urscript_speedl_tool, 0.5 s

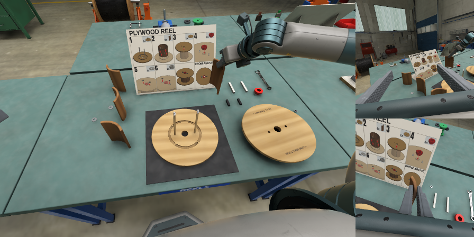R 183 389 591, -20 74 65, 95 -1 31, 11. L -416 246 226, 44 7 90, 90 -5 -43, 128. Base. Camera 1447, 0 79 61, 100 0 0

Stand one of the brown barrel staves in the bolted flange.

speedl(in_tool([-0.032, -0.118, -0.018, 0.49, -0.01, -0.53]), a=5) # right
rq_move(254) # right
speedl(in_tool([0.000, 0.000, 0.000, 0.00, 0.00, 0.00]), a=5) # left
rq_move(0) # left
set_base([0.000, 0.000, 0.000])
